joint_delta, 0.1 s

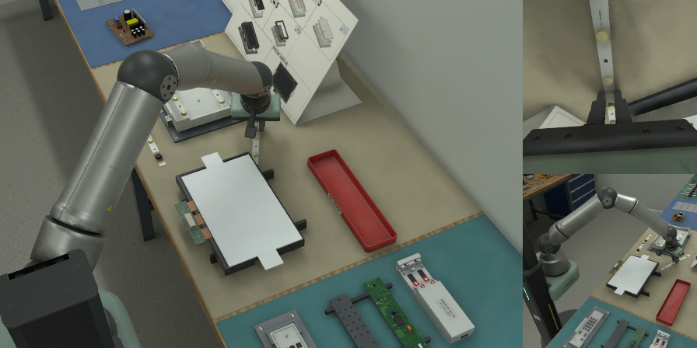R joints 53 50 -8 80 28 35 -51, 436 -554 17, 30 -15 -94, 45 89 0, 12. Torso joints 426. Base. Camera -701 -29 1220, 61 -29 -74, -43 -90 0

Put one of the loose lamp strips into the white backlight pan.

R498490496501497509505488 B500500500
